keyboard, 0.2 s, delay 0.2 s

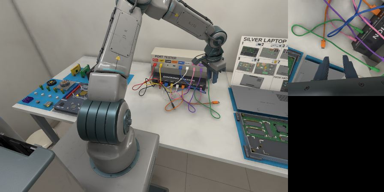R 337 413 617, 25 96 9, -31 -1 95, 30. Base. Camera 550, -2 64 77, 100 3 0

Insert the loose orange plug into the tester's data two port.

> d6 f37 s6 e4
